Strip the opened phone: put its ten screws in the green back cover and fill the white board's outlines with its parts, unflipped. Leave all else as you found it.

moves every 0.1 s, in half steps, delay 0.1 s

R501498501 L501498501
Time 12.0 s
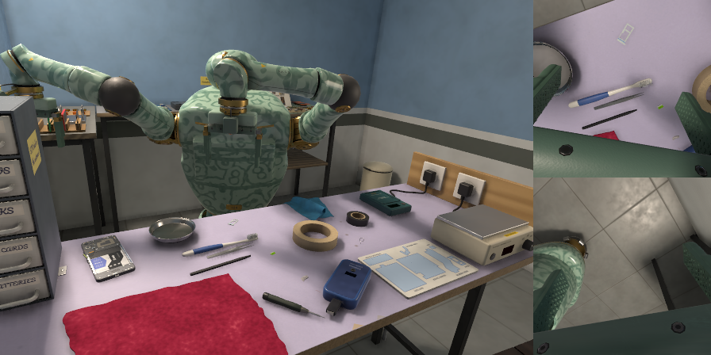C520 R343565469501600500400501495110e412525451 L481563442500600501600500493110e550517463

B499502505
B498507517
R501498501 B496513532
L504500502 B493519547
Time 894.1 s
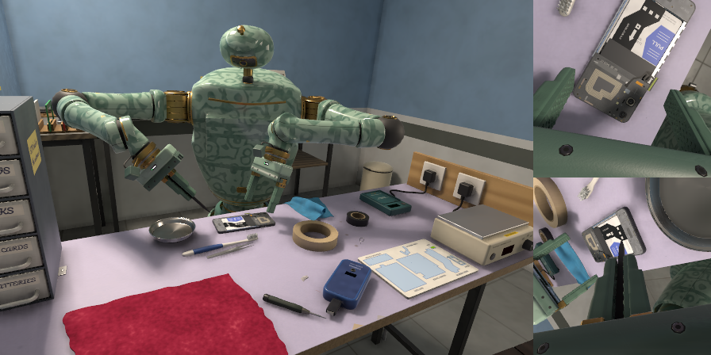C520 R456582435572570503430572497005e363537481 L498594451473592473431500572086e587543471

L478498509488424508500
L478498509488426505500e418462464
L480498510488424505500e401428466
Re501492499 L481498512487424504500e388414475
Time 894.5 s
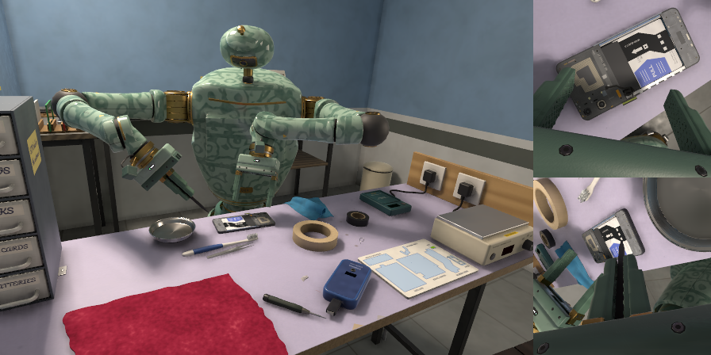C520 R456582435572570502430572497005e363537482 L493594452489588454403500523086e573539464

L484498512487426501500e380422487
L487500512490430498500e387440498
L492510510493444498500e413464503
L498518507497462500500
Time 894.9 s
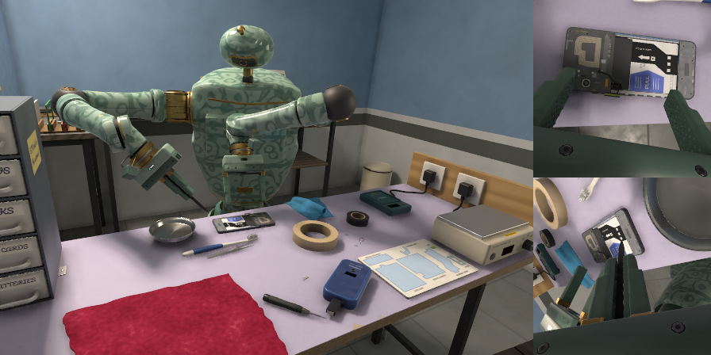C520 R456582435572570503430572497005e363535482 L490594455517583447405500470086e548523462

L501512504500480500500
hold
L500498500500500500500
hold
L501500501500502500460
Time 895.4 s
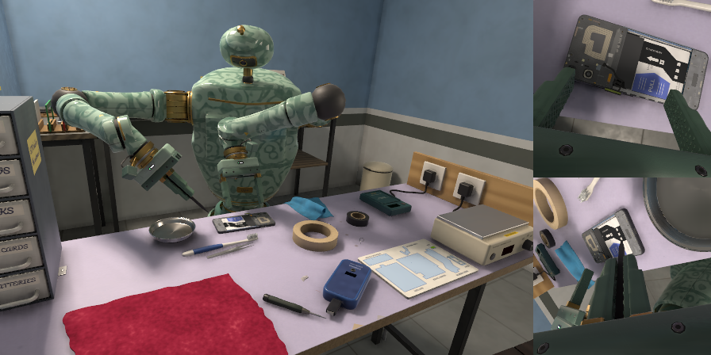C520 R456582435572570502430572497005e363535482 L490596455524583449410500457086e541523462

L503506503500504500460
L506512503500508500460
L507516502500508500478
L506518500500508500500e503498500
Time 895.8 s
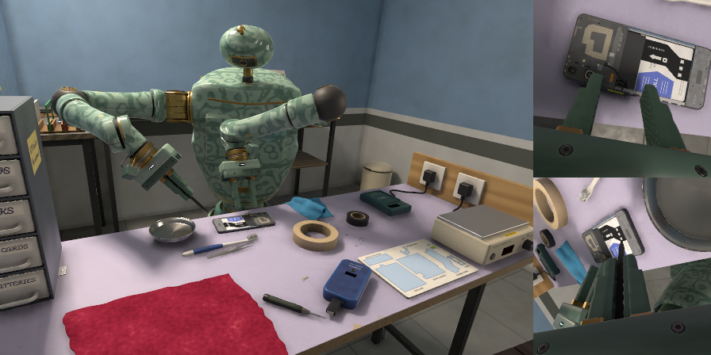C520 R456582435572570502430572497005e363535482 L491598455522583448408500461026e542524462

L504518502e500496500
L501514501e497498500
L500508500e497500500
Le496498501
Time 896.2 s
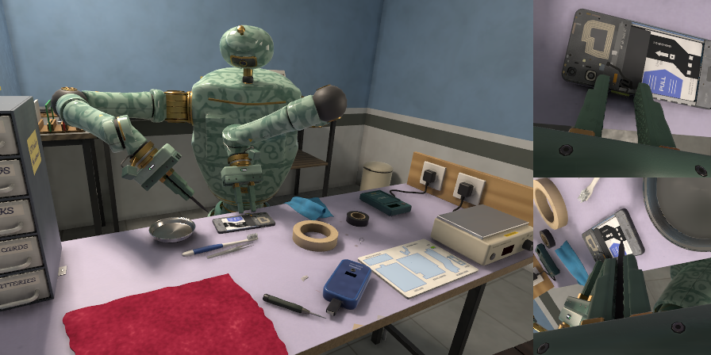C520 R456582435572570502430572497005e363535482 L492602455521583448407500463025e542524461

hold
hold
L501500501
L501502501
L499504501
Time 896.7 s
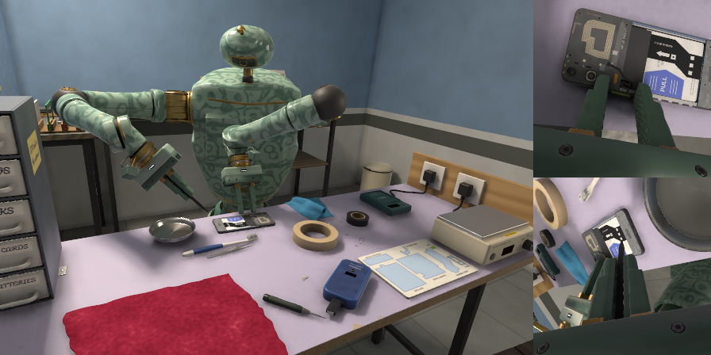C520 R456582435572570502430572497005e363535482 L492602455521583448407500463025e542523462

L499504501
L500504500
L501498501
hold
hold
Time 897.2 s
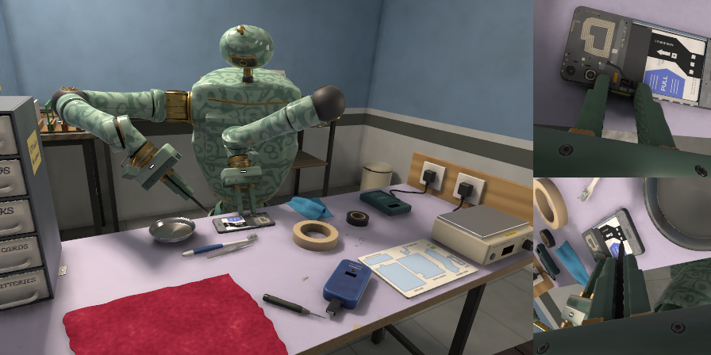C520 R456582435572570502430572497005e363535482 L492603455521583448407500463025e541524461

hold
hold
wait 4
L500500500500500500497
hold
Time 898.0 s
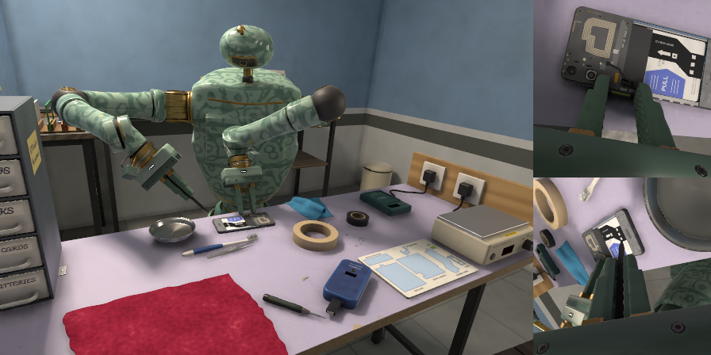C520 R456582435572570502430572497005e363535482 L492603455521583448407500463025e541524461

hold
L500498503500500500497
hold
L500498500499500501497
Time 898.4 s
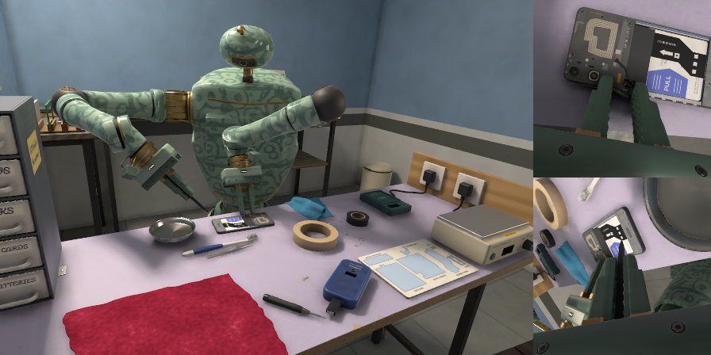C520 R456582435572570502430572497005e363535482 L492603455521583448407500463019e541524461

hold
hold
hold
hold
L509474498500494500500
